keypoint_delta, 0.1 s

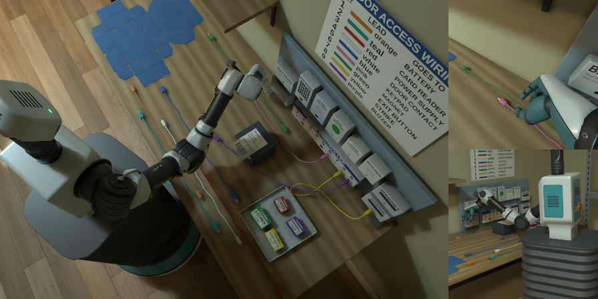R 34 1118 725, -34 88 32, 68 0 73, 10, tips 15 29 124, 15 65 126, 6 43 74, -10 40 66, -21 40 59. Base. Camera 1216, -4 93 36, 100 5 0

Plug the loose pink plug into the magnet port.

R482524517496484540503483532t500500500i500500500m500500500r500500500l500500500 B500500500
